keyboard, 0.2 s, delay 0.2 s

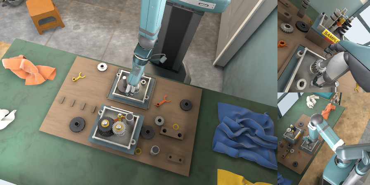R 8 769 370, 0 100 0, -51 0 -86, 80, tips 15 -1 124, 24 94 125, 6 94 125. Base. Camera 858, 3 92 40, 100 -3 0

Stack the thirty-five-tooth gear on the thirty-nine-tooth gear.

> a2 r22 s2 x1
